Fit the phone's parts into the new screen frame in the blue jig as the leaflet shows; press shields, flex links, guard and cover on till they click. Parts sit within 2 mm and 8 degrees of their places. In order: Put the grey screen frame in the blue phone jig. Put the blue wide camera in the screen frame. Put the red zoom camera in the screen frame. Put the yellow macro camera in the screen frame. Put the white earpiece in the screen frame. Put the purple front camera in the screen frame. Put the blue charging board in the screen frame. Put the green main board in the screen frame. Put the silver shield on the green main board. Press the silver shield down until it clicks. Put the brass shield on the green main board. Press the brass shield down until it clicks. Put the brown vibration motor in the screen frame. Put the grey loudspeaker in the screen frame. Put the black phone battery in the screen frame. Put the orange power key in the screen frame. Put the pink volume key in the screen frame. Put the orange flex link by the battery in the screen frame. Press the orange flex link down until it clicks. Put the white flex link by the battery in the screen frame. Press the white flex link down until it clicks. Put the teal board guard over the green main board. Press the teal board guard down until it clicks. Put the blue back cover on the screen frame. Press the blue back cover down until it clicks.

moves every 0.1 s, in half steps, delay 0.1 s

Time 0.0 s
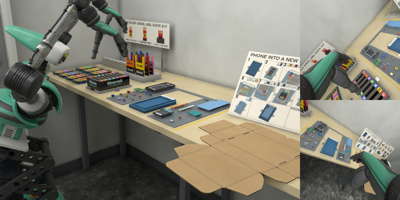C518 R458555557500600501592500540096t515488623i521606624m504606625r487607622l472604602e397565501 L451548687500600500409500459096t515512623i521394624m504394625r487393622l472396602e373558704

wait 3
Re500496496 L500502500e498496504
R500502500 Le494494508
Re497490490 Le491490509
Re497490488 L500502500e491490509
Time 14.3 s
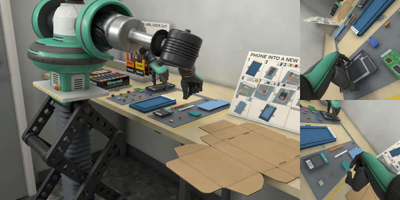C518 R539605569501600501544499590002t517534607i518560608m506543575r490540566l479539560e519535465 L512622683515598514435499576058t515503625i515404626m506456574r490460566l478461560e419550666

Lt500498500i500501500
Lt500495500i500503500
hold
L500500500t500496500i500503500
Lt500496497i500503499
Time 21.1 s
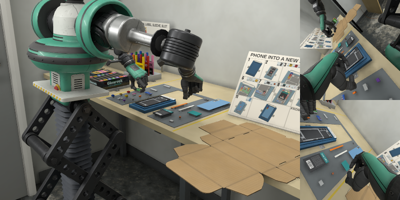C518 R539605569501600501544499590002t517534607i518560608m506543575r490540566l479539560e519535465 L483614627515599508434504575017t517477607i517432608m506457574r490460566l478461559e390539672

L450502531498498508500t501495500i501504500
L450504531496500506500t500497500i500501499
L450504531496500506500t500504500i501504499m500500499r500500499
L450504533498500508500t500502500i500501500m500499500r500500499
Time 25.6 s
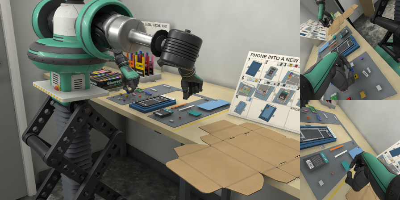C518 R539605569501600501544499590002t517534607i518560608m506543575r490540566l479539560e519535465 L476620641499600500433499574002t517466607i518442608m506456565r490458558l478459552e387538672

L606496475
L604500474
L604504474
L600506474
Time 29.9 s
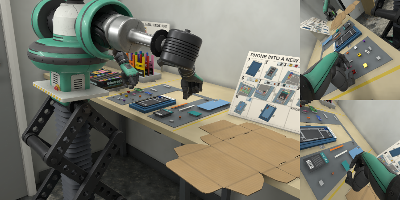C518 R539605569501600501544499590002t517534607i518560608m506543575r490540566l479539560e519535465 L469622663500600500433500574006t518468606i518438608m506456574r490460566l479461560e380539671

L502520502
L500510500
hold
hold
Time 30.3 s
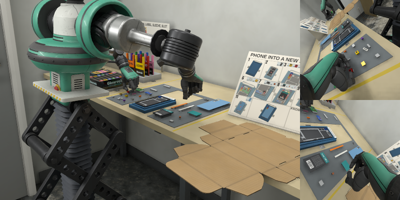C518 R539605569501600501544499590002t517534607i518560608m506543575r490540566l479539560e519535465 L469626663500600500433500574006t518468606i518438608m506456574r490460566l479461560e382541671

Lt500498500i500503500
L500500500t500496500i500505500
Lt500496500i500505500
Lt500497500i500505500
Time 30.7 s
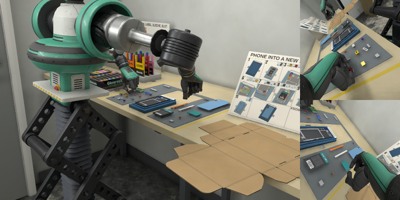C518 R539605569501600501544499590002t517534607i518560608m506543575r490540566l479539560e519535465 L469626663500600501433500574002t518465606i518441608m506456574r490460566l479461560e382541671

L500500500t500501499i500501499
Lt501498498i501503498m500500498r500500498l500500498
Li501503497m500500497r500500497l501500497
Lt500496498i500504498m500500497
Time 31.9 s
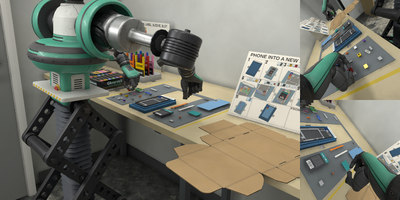C518 R539605569501600501544499590002t517534607i518560608m506543575r490540566l479539560e519535465 L471622661501600501433500574002t517466606i519442608m507456565r490460558l479460553e382540671

L578484433r499499499l500499499
L580490431500498500500
L581496429
L579498429e580506495
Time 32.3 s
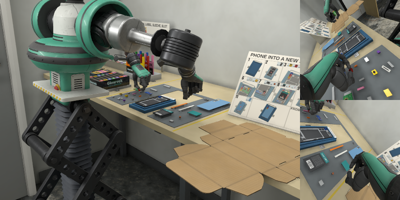C518 R539605569501600501544499590002t517534607i518560608m506543575r490540566l479539560e519535465 L486619648500600500433500574002t517466606i519442608m507456565r490459557l478459552e394540672

L579502429e585506491
L576506433e583508485
L562510446500498500500
L544506463
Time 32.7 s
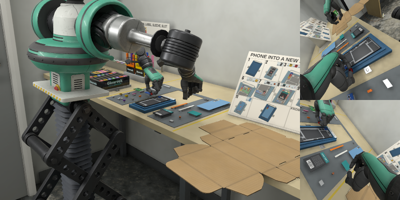C518 R539605569501600500544499590002t517534607i518560608m506543575r490540566l479539560e519535465 L502620634500600500433500574002t517466606i519442608m507456565r490458557l478459552e411542671

L521506481
L506502492
hold
hold
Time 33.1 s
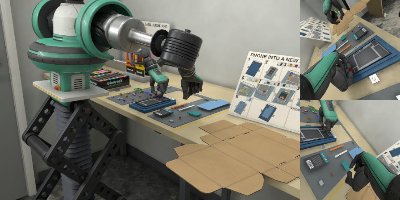C518 R539605569501600501544499590002t517534607i518560608m506543575r490540566l479539560e519535465 L507621631500600500432500573002t517466606i519442608m507456565r490458557l478459552e417543669

L500506502
L502512502t501497499i500503498r500499500
L502510500t500499500i500501500r500499500
L502504500t500501500i500499500r500501500
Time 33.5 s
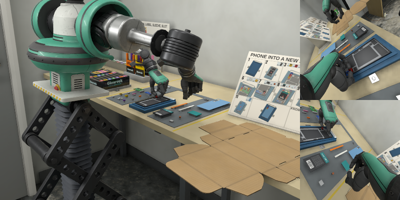C518 R539605569501600501544499590002t517534607i518560608m506543575r490540566l479539560e519535465 L507623631500600500432500573002t518466606i519442608m507456565r490458557l478459552e417544668

Lt500502500i500498500r500501500
Lt500503500i500497500
Lt500501500i500496500m500501504r500500503l500502502
Li499497500m500500506r500501504l501502503
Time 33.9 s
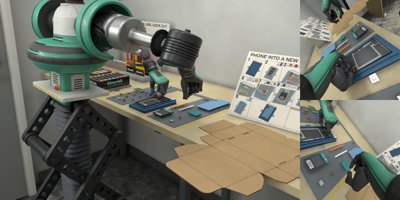C518 R539605569501600501544499590002t517534607i518560608m506543575r490540566l479539560e519535465 L507623631500600500432500573005t518468606i519440608m507456565r490459557l478459552e417545668

L500502500m500500506l500501502
L500504500m500500505l501501505
Lm500500504r500500502
Lr500500502
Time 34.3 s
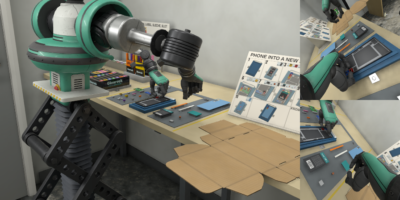C518 R539605569501600501544499590002t517534607i518560608m506543575r490540566l479539560e519535465 L507623631500600500432500573006t518468606i518438608m507457572r490460561l479461557e418545668

Lr500500502
Lt500501501r500500502
L498500500r500500502
L496486502r500500502
L488472505
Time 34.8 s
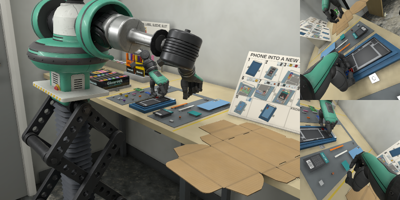C518 R539605569501600501544499590002t517534607i518560608m506543575r490540566l479539560e519535465 L507623631500600500432500573006t518468606i518437608m507456574r490460565l479461559e417545668

L463462514
L434466524i500501499l500500501
L416476531e415474521
L412488535e413480515
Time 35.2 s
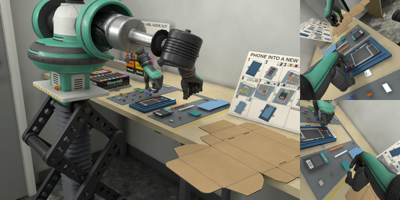C518 R539605569501600501544499590002t517534607i518560608m506543575r490540566l479539560e519535465 L498617634500600501432500573007t518469607i518438608m507456574r490460566l479461559e409541671

L410498534t500499500e413488507
L410506534e412492500
L412510533e418492495
L416516531498502502500e424494491
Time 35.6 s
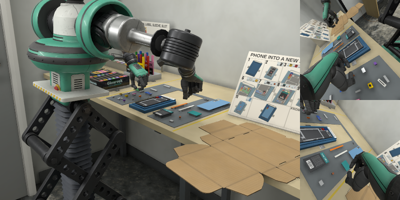C518 R539605569501600501544499590002t517534607i518560608m506543575r490540566l479539560e519535465 L477617642501600501432500573006t518468607i518438608m507456574r490460566l479461560e387538672

L434518524
L455518517
L479512509
L494504504
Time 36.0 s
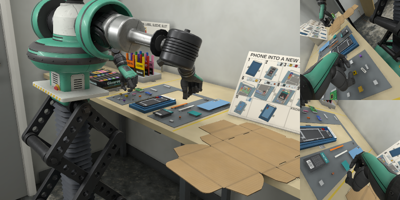C518 R539605569501600501544499590002t517534607i518560608m506543575r490540566l479539560e519535465 L467620645500600500432500574006t518468607i518438608m507456574r490460566l479461560e379537671

hold
L500500500
L500502500
L500516500
L500528500502502500500
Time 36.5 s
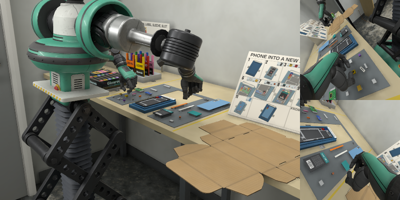C518 R539605569501600501544499590002t517534607i518560608m506543575r490540566l479539560e519535465 L467621646500600500433500574006t518468607i518438608m507456574r490460566l479461560e378538671

L500528500
L502520500
hold
hold
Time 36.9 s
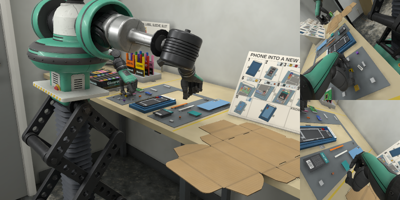C518 R539605569501600501544499590002t517534607i518560608m506543575r490540566l479539560e519535465 L467626646500600501433499574006t518468607i518438608m507456574r490460566l479461560e380539671

hold
Lt500496500i501505500
L500500500
hold
Lt500502500i500501500
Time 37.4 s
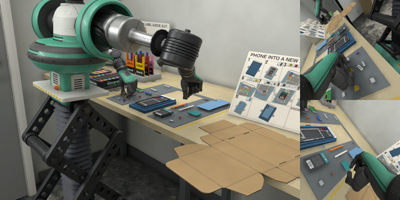C518 R539605569501600501544499590002t517534607i518560608m506543575r490540566l479539560e519535465 L467626646500600501433499574002t518465607i519441608m507456574r490460566l479461560e380539671

Lt500499498i500503498m500500499r500500499l500500499
Lt500498498i500504498m500500497r500500497l501500497
Lt500496498
Lm500500497r500500497l501499497
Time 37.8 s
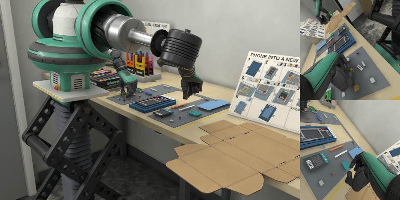C518 R539605569501600501544499590002t517534607i518560608m506543575r490540566l479539560e519535465 L467626646500600501433499574002t517466606i518442608m507456571r490460563l479461557e380539671

Li501504498m500500497r500500497l501500497
Lm500500497l500500498
Lm500500497r500500497l500500498
L504492498
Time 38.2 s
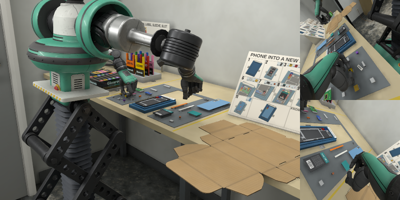C518 R539605569501600501544499590002t517534607i518560608m506543575r490540566l479539560e519535465 L467626646500600501433499574002t517466606i519442608m507456568r490460561l479461555e380539671

L512476495m500500497r500499498l500499498
L533466484
L564470468e556496510
L589480456t501496498m500499499r500499499l500499499e586504509
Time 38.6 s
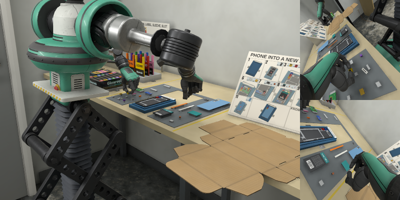C518 R538605569501600501544499590002t517534607i518560608m506543575r490540566l479539560e519535465 L474621642500600501433500574002t517466606i519442608m507456565r490459558l479460553e385539672

L599488452500498500500e598508504
L599496450e596510498
L597502450e599512490
L585506457e587514485
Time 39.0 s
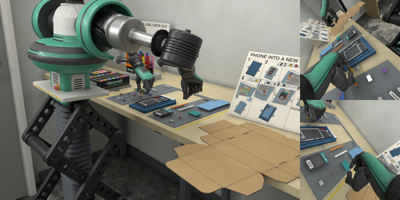C518 R539605569501600500544499590002t517534607i518560608m506543575r490540566l479539560e519535465 L492620634499600500433499574003t518466606i519442608m507455564r490459558l478459552e400540672

L566508468e565512484
L539508480
L517504491
hold
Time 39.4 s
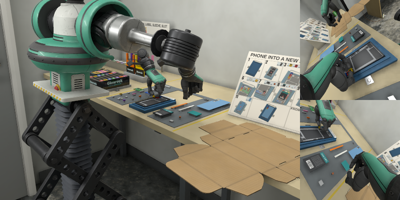C518 R539605569501600501544499590002t517534607i518560608m506543575r490540566l479539560e519535465 L504621628499600501432499574003t518466606i519443608m507455564r490459558l478459552e415543669

hold
hold
L500506500
L500512500500502500500t500497499i500503499r500499500
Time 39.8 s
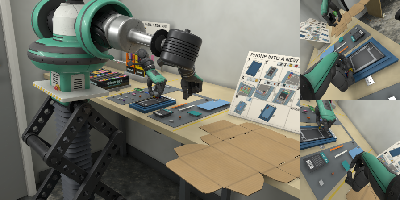C518 R539605569501600501544499590002t517534607i518560608m506543575r490540566l479539560e519535465 L504622628500600501432500574003t518466606i519443608m507455564r490459558l478459552e415543669

L500512502t500499500i500501500
Lt500501500i500499500r500501500
Lt500502500i500498500r500501500
L500500500t500503500i500497500
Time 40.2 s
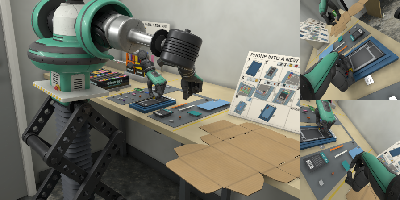C518 R539605569501600501544499590002t517534607i518560608m506543575r490540566l479539560e519535465 L504623629500600500433500574003t518467607i519442608m507455564r490459558l478459552e416544669

Lt500501500i500497500m500501504r500500502l500500502
Lm500501505l500500503
hold
Lr500500502
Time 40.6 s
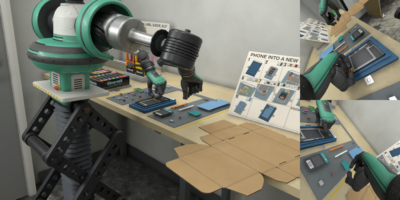C518 R539605569501600501544499590002t517534607i518560608m506543575r490540566l479539560e519535465 L504623629500600501433499574006t518468606i519439608m507456569r490459560l478459555e416544669

L500496500l500501501
L494484502r500500502
L484468505500496498500t500503500i499497500m500500501r500500502l500500501
L455464513500490498500t500505500i499495500m500500503l500500502
L426470523500484500500m499500504r500500502
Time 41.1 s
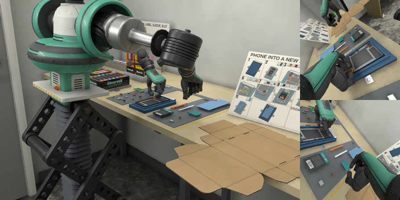C518 R539605569501600501544499590002t517534607i518560608m506543575r490540566l479539560e519535465 L503620629500600501433500574006t518468606i518438608m507456570r491459562l478460556e413542670

L406482528500480502500r499500502e399470518
L402492528498480502500r500501503l501501502e395474509
L400502528498480500500m500500501r500500502l501501502
L402508530500480500500r500500502
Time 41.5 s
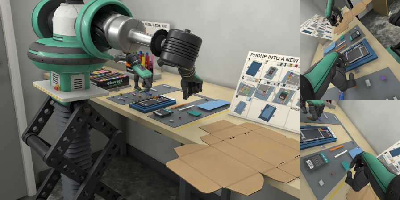C518 R539605569501600501544499590002t517534607i518560608m506543575r490540566l479539560e519535465 L486616634500600501424500565013t518473606i518434608m506456573r490459564l478460558e395537673

L404516530500480502500
L410522526500482502500
L431526520500484502500
L453526513500490502500
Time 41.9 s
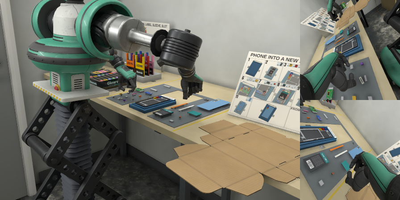C518 R539605569501600501544499590002t517534607i518560608m506543575r490540566l479539560e519535465 L464619640501600500415500552013t518473606i518434608m506457574r490459566l479461559e370535668

L478516507500494500500
L492506503500498500500
hold
hold
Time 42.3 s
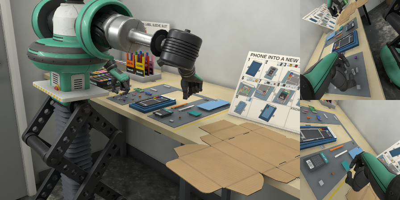C518 R539605569501600501544499590002t517534607i518560608m506543575r490540566l479539560e519535465 L460622641500600500413500549013t518473606i518434608m506457574r490459566l479461559e367535667

L502514500
L502528500
L500530500
L500522500
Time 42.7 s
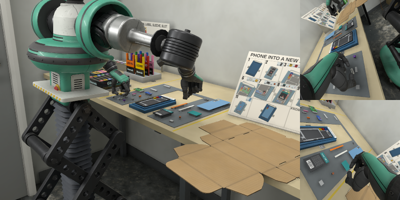C518 R539605569501600501544499590002t517534607i518560608m506543575r490540566l479539560e519535465 L460625641500600500413500549013t518473606i518434608m506457574r490459566l479461559e369536668

hold
hold
L498500500
Lt500497500i500503500
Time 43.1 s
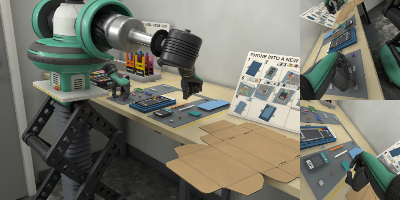C518 R539605569501600501544499590002t517534607i518560608m506543575r490540566l479539560e519535465 L460628641500600500413500549013t518473606i518434608m506457574r490459566l479461559e370537668

Lt500495500i501505500
hold
Li501505500
Lt500501499i500502499
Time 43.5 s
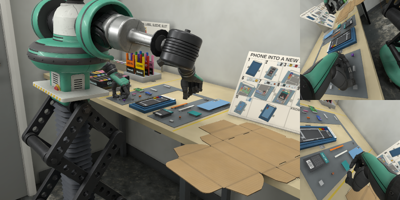C518 R539605569501600501544499590002t517534607i518560608m506543575r490540566l479539560e519535465 L460628641500600500413500549008t518470607i518437608m506456574r490459566l479461559e370537668

Lt500498498i500504498m500500498r500500497l500500498
L500502500m500500497l501500497
Lt500495498i500504498m500500497r500500497
Lm500500497r500500497l501499497
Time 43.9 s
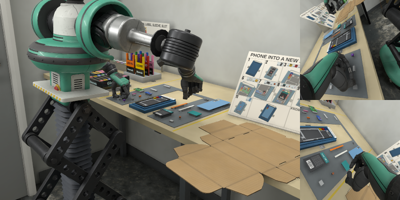C518 R539605569501600501544499590002t517534607i518560608m506543575r490540566l479539560e519535465 L460628641500600500413500549008t518470606i518437608m506456572r490459564l479461557e370537668

Lm500500497r500500497
Lm500500497r500500497l500500498
L502498500m500500497r500500497l500500498
L506484498
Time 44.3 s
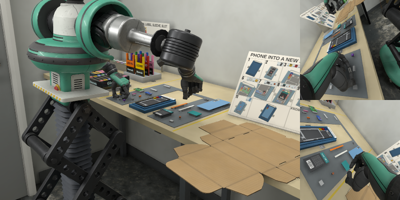C518 R539605569501600501544499590002t517534607i518560608m506543575r490540566l479539560e519535465 L460628641500600500413500549008t518470607i518437608m506456568r490460560l479460554e370537668

L516470497500504500500m500500497r500499498l500499499
L545462489502510500500
L573466481500514500500e569496522
L592474476500516500500m500499499r499499499l500499499
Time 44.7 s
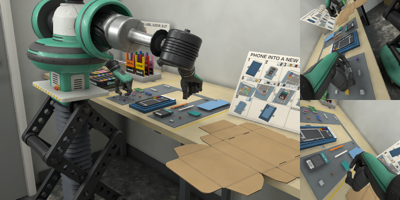C518 R538605569501600501544499590002t517534607i518560608m506543575r490540566l479539560e519535465 L466622640500600501415500553008t518470607i518437608m506456565r490459558l479459553e372536669

L600484478500518500500
L600490476500518500500
L600494474500518498500
L598496474500518498500
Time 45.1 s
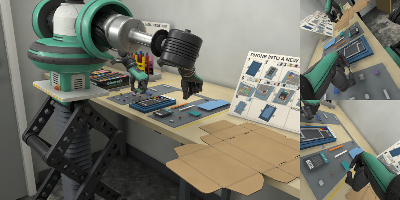C518 R539605569501600500544499590002t517534607i518560608m506543575r490540566l479539560e519535465 L486619635500600500422499563009t518470607i518437608m506455564r490458557l478459552e392538673

L600500474500518498500
L598504476500518500500e602518476
L592506476500518500500
L575506483502514498500
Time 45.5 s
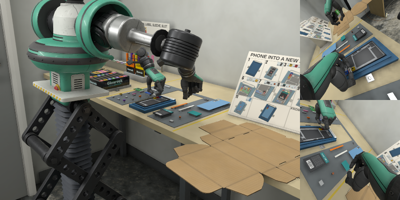C518 R539605569501600500544499590002t517534607i518560608m506543575r490540566l479539560e519535465 L506620630500600500431500572009t518470607i518437608m506455564r490458557l478459552e413542670

L553508487500510498500
L526506494
hold
hold
